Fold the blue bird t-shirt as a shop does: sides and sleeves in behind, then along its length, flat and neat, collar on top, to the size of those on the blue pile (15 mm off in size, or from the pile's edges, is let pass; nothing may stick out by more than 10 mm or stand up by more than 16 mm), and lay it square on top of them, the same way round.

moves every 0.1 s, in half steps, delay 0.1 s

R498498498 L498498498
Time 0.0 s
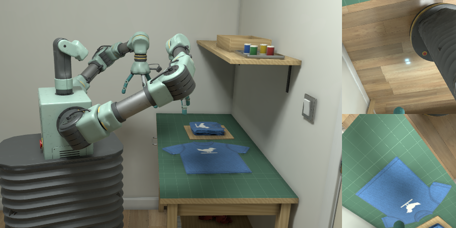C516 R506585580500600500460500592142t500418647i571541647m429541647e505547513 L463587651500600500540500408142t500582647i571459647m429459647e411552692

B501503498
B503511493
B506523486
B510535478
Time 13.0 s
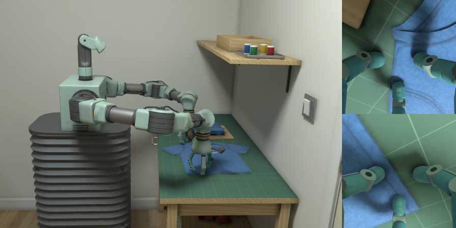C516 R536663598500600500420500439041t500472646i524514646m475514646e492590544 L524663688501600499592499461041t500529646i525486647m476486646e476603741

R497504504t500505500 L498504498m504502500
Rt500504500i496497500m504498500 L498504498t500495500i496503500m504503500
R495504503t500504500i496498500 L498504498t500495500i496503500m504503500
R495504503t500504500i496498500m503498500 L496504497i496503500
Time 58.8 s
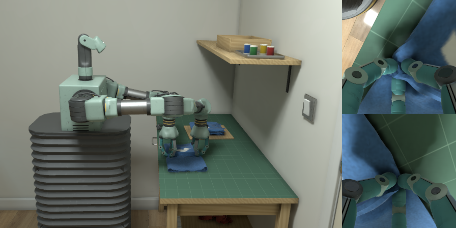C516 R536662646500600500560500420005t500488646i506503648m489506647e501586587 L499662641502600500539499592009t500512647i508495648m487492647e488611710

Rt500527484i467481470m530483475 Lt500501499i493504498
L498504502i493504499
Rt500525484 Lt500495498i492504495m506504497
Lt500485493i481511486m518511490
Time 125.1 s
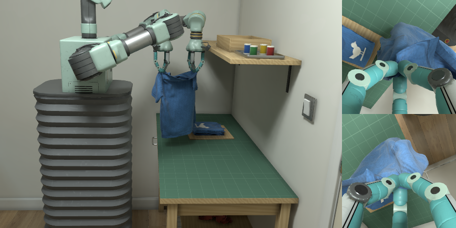C516 R488562667499600500438499579000t500495647i506502648m492506646e497509597 L528562675500600500462499408002t500507647i505494647m489495646e476508722

hold
hold
hold
hold
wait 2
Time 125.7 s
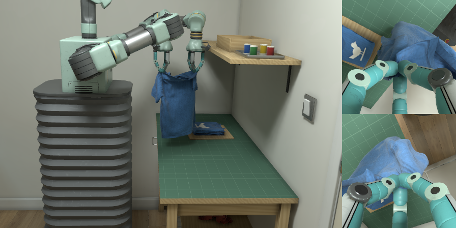C516 R488562667499600500438499579000t500495647i506502648m492506646e497509597 L528562675500600500462499408002t500507647i505494647m489495646e476508722

hold
R497506492 L499504492
R498514486 L500514486
R501526476 L501526476
R502532468 L502532468
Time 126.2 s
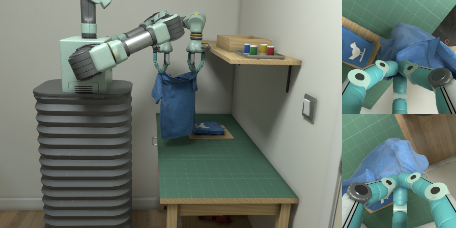C516 R488565665500600500438500579000t500495647i506502648m492506646e498510596 L528565673500600500462500408002t500507647i505494647m489495646e477509722

R503536462 L501534462
R503536462 L503534460
R503534460 L503534460
R504534458 L504534458
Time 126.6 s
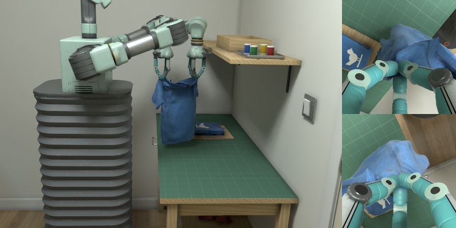C516 R489571659499600500438499579000t500495647i506502648m492506646e502515591 L529571667500600500462500408002t500507647i505494647m489495646e481513719

R504532454 L504532456
R504532454 L504530454
R504526458 L504526458
R503520464 L503520464
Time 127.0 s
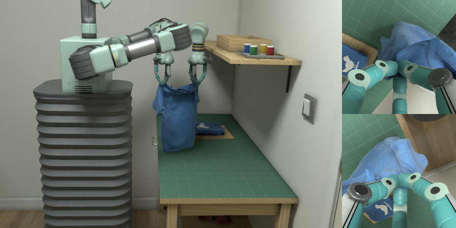C516 R491577652499600500438499579000t500495647i506502648m492506646e506519584 L531577660500600500461500408002t500507647i505494647m489495646e485516714

R501510478 L501510478
hold
hold
L496496497
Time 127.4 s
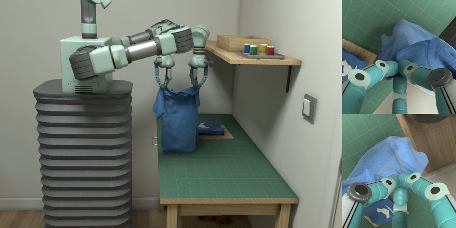C516 R491578650499600500438499579000t500495647i506502648m492506646e507520582 L531578658500600500462500408002t500507647i505494647m489495646e487517713

hold
R499498496
hold
hold
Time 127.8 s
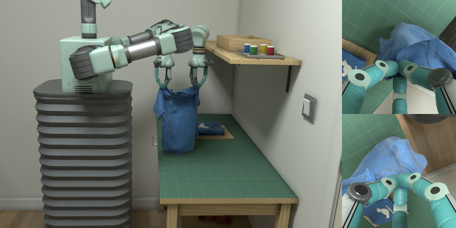C516 R491578650499600500438499579000t500495647i506502648m492506646e507520581 L531578658500600500462500408002t500507647i505494647m489495646e487517713

hold
L498496498
hold
hold
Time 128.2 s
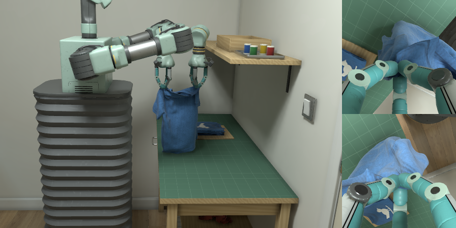C516 R491578650499600500438499579000t500495647i506502648m492506646e507520582 L531578658500600500462500408002t500507647i505494647m489495646e487517713

hold
hold
hold
hold
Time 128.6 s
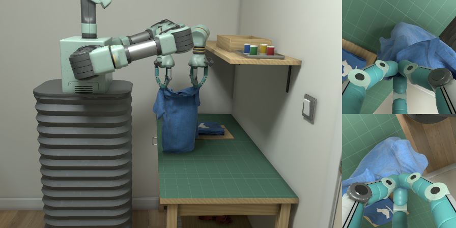C516 R491578650499600500438499579000t500495647i506502648m492506646e507520582 L531578658500600500462500408002t500507647i505494647m489495646e487517713

B500493500
B500479500
B500463499
B501451499
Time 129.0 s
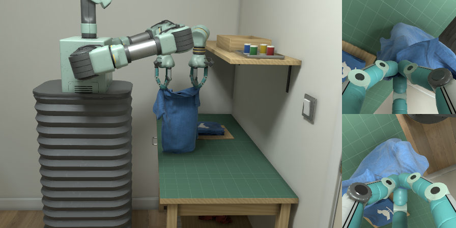C516 R491578645500600499438500579000t500495647i506502648m492506646e507520573 L531578653500600499462499408002t500507647i505494647m489495646e488517705

B501445499
B501447499
B500457499
B500474500
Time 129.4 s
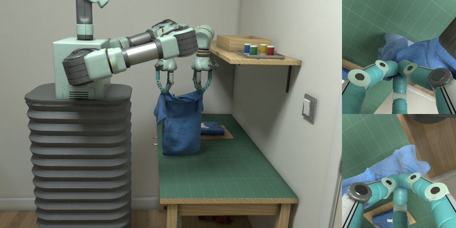C516 R494578618499600501439498579000t500495647i506502648m492506646e509520553 L534577626500600501461501408002t500507647i505494647m489495646e490517684

hold
hold
hold
hold
